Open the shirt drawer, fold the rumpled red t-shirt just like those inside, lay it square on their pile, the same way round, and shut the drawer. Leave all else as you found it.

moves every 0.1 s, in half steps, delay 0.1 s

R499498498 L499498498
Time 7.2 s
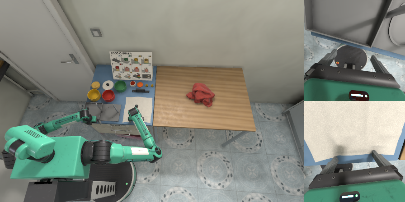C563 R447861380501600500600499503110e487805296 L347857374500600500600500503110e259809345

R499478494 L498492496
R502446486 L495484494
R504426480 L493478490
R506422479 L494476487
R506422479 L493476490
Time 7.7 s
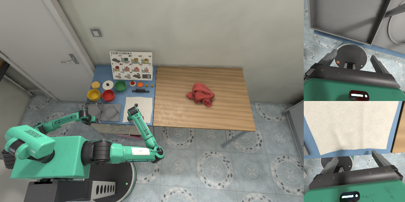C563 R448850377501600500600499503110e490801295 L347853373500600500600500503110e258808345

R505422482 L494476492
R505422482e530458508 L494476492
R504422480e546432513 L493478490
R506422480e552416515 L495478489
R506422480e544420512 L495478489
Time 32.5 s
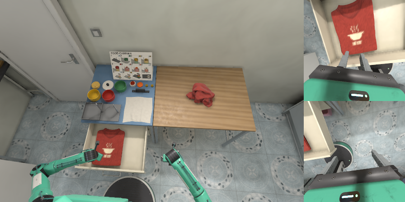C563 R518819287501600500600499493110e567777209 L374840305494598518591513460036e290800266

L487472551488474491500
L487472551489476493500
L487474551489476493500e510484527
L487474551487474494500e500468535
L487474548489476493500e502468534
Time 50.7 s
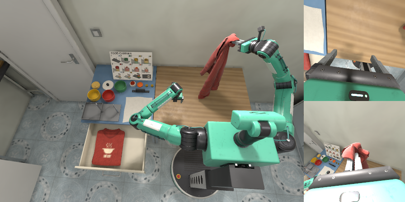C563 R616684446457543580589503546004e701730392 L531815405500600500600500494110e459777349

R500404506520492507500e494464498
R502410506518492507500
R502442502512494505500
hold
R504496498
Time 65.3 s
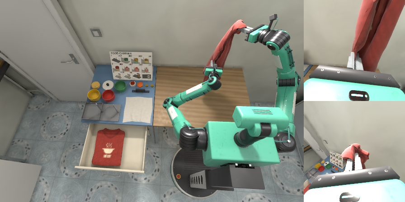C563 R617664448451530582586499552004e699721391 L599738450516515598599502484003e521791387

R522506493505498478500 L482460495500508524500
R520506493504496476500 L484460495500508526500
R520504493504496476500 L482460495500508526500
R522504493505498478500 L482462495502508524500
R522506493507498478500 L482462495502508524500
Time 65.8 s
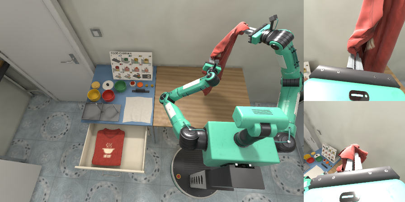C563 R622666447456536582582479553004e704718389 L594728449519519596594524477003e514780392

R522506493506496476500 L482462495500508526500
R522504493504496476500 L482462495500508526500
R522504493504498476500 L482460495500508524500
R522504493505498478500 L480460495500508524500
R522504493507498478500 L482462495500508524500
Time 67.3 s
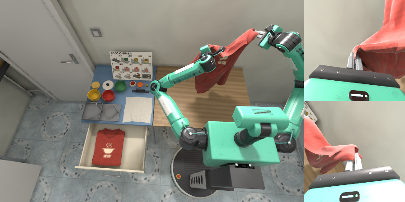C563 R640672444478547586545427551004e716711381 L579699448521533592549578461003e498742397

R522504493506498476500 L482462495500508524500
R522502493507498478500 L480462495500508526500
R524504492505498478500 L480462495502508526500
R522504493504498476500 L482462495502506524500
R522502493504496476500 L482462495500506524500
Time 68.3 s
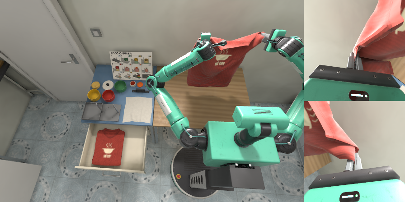C563 R652675442494545589506411545004e725709374 L568679447516542589502590457003e493721393

L488476497501504514500
R504498496502498496500
R500498498
L500498496500500500500
hold
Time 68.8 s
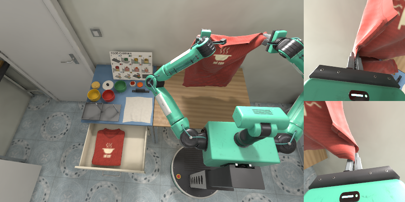C563 R655675442496544590498410543004e727709373 L566675447515543589493590457003e492717392

R500498496
hold
hold
hold
hold
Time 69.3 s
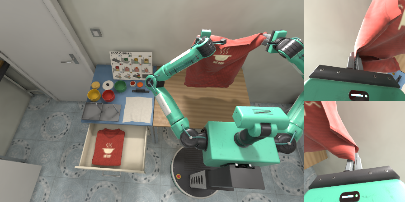C563 R655675442496543590498410543004e727709373 L566675447515543589493590457003e492717392

hold
R498498496
hold
hold
R498496498
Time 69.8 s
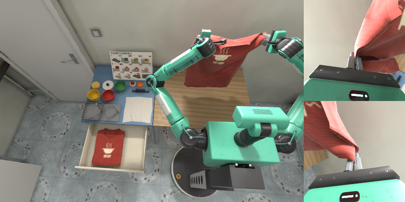C563 R654676442496544590499410544004e727709373 L566675447515543589493590457003e492717392

hold
R500498496
hold
hold
hold
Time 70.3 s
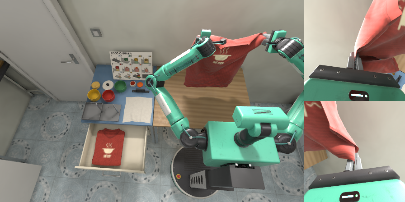C563 R654675442496544590499410543004e726709373 L566675447515543589493590457003e492717392

hold
hold
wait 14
R503504516500502500500 L499504516
R506510536 L496510536500498502500
R505514546500504498500e494508506 L497514546500496500500
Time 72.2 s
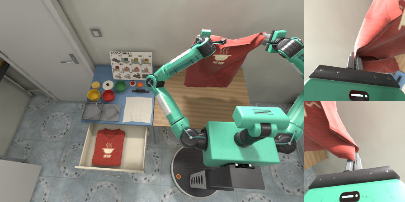C563 R655676443497544590499410544004e726709373 L566676448515543589493590457003e493717392

R505512546 L497514546500496500500
R507510542502504500500 L497512542
R506510538 L497510540502496500500
R506512538502502500500 L497510540502496500500
R507510542502504500500 L497512540
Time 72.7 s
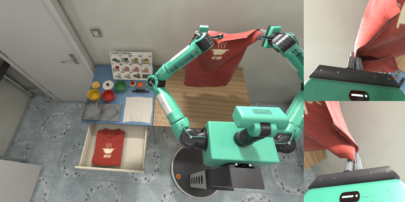C563 R656680456500544590500410544004e724711375 L565680462512544589495590457003e495720394

R507512544500504500500 L497512542500496502500
R507512542500504498500 L495512544
R507512540 L497512542500496500500
R507510540502502500500 L497512540
R507510542502504500500 L497512540502496500500
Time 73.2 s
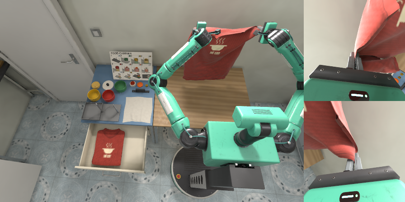C563 R658684468503544590501410544004e721713378 L564684474509544589496590456003e497722396

R507512542502504500500 L497510542
R507512542 L497512542500496500500
R507512540500502500500 L497512540
R506514538 L498514538
R502518534502502500500 L500518536
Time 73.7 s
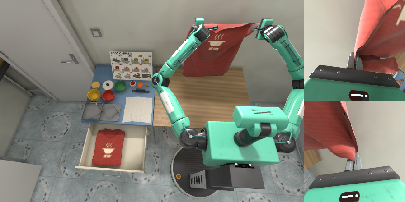C563 R660688481505544590503410544004e716715382 L564688487506544590497590456003e501723398

R502520534e489510509 L500520534
R502520534 L502520534
R504520534 L502520534
R502520534 L502520534
R502520534 L500520534
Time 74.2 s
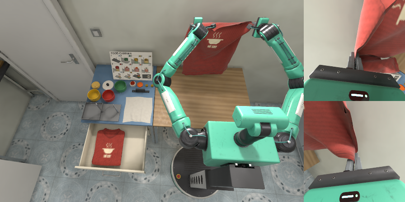C563 R661694491506544590503410544004e713717384 L564694497506544590497590456003e505726399

R502520534 L500520534
R502520534 L502520532
R504520534 L502520532
R504520532 L502520534
R502518532 L502520534
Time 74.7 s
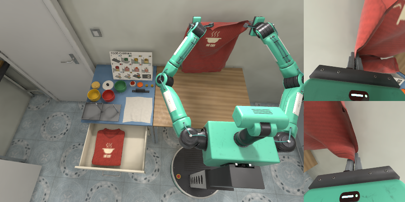C563 R662700502506544590503410544004e709720387 L564700508506544590497590456003e509728401

R502518530 L502520530
R502520526 L500520526
R502520524 L502520524
R503518522 L501518520
R501510512 L501510512
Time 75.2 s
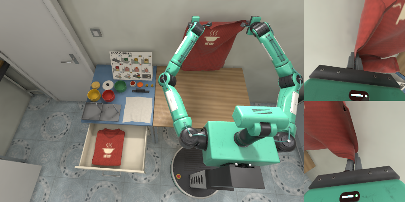C563 R662706511506544590503410544004e704722390 L565706517506544590497590456003e514729403

hold
hold
hold
hold
hold
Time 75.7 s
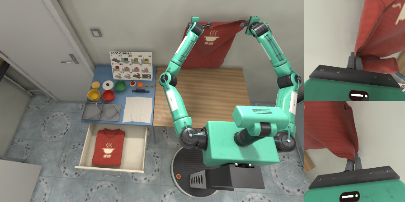C563 R662708513506543590503410543004e703723390 L565708519506544590497590456003e515730403

hold
hold
hold
hold
hold
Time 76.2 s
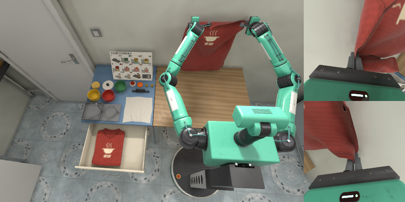C563 R662708513506544590503410543004e703723390 L565708519506544590497590456003e515730403

hold
hold
R501520492 L499510492502498502500e498504500
R501542488 L499522486
R499550490 L499526484
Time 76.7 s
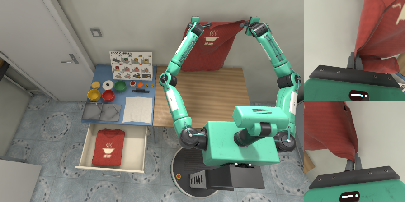C563 R662709512506544590503410543004e703724390 L565709518505543590497590457003e514730403

R499548488e514528495 L501526484
R498546474e522524493 L498532472
R499538460 L497536460
R497534454500498500500 L497536454
R497536456 L497536454
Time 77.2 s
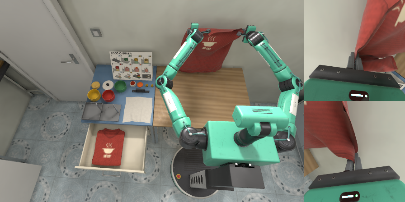C563 R662722507506543590503410543004e711732387 L565718513505543590497590457003e507738401

R497536458 L497536456
R497538458 L497540456
R499538458 L497538456
R497536456 L497538456
R497536456 L497536456
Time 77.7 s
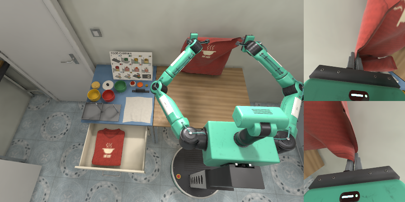C563 R662733496505543590503410543004e719739382 L564729501505543590497590457003e498746396

R497536456 L497538456
R497536458 L497538456
R499536458 L497538456
R497536456 L497536456e475518482
R497536456e519516483 L497538456
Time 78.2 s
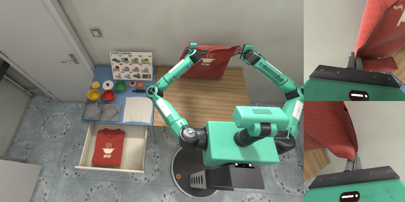C563 R661743485505543590503410543004e726746377 L563739489505543590497590457003e491754391

R497536456 L497536456
R499536458 L497540454
R497538458 L497538456
R497536458 L497538456
R497536456 L497538456
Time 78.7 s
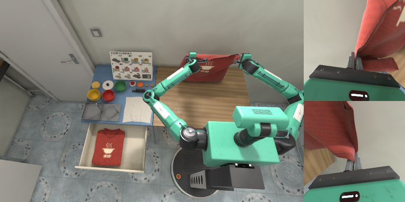C563 R660754474505543590503410543004e731751372 L563750478505543590497590457003e484760385

R497536456 L497538456
R497536458 L497538456
R497536458 L497536456
R497536458 L497536456
R499536458 L497538456
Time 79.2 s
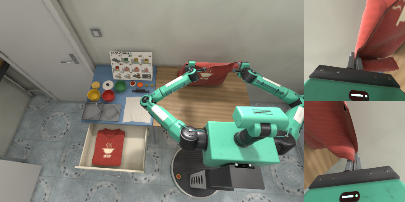C563 R659765463505543590503410543004e735756367 L562761466505543590497590457003e478766379

R499536456 L497538456
R497536456e511512483 L497540456
R497536458 L497540456
R497536458 L497538456
R497538456 L497536456
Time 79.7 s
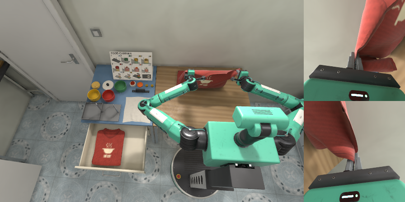C563 R659775452506543590502410543004e739761361 L561772455505543590497590457003e474771373

R499536458 L497538456
R499536458 L497538456
R497536458 L497538458
R497536458 L497538458
R497534460 L497536460e491510481
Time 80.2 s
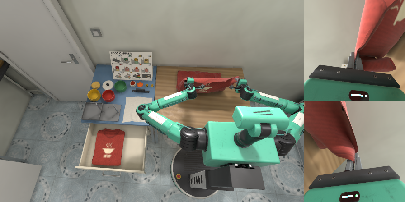C563 R658785441506543590502410543004e741767356 L561783443505543590497590457003e470776366

R498520474 L498520472
hold
L500500498
hold
R500498498500500500500
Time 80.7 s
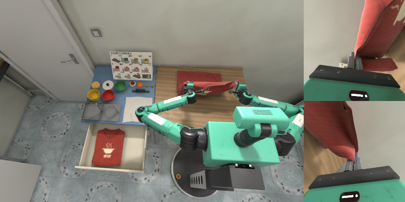C563 R658790435506543590502410543004e742769353 L560788438505543590497590457003e469778363

hold
hold
hold
hold
hold
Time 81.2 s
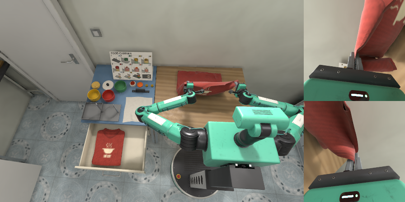C563 R658790435506543590503410543004e742769353 L560788438505543590497590457003e469778363

hold
hold
hold
hold
hold
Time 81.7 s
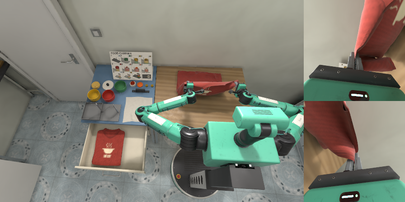C563 R658790435506543590503410543004e742769353 L560788438505543590497590457003e469778363

hold
hold
hold
hold
hold
